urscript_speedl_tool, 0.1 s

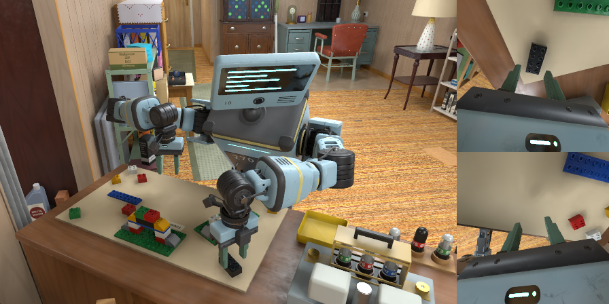R -209 595 1008, -1 100 -1, -100 -1 3, 47. L 15 622 622, -1 100 1, 82 0 57, 48. Base. Camera 682, 0 46 89, 100 0 0

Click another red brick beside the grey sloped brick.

speedl(in_tool([-0.138, 0.223, 0.032, 0.03, -0.01, -0.67]), a=5) # right
rq_move(145) # right
speedl(in_tool([0.000, 0.000, 0.000, 0.00, 0.00, 0.00]), a=5) # left
rq_move(144) # left
set_base([0.000, 0.000, 0.00])
